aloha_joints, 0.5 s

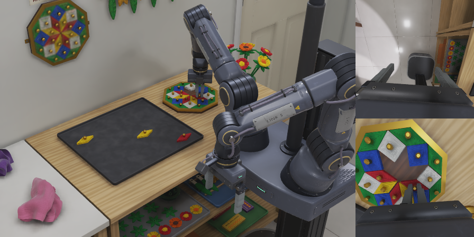R joints 100 41 -19 84 31 42 -3, -124 -647 37, 0 0 -100, -76 65 0, 11. L joints -16 20 3 102 -22 66 29, 422 140 280, 0 0 -100, 0 -100 0, 110. Torso joints 532. Base. Camera 1109 868 1189, -49 -67 -55, -81 59 0
[-0.278, 0.356, 0.047, 1.785, -0.383, 1.146, 0.507, 1.00, 1.752, 0.708, -0.337, 1.458, 0.539, 0.741, -0.053, 0.10, 0.532, 0.000, 0.000, 0.000]

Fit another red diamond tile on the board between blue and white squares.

[-0.279, 0.356, 0.047, 1.784, -0.383, 1.147, 0.508, 1.00, 1.751, 0.712, -0.338, 1.456, 0.539, 0.740, -0.051, 0.28, 0.532, 0.000, 0.000, 0.000]
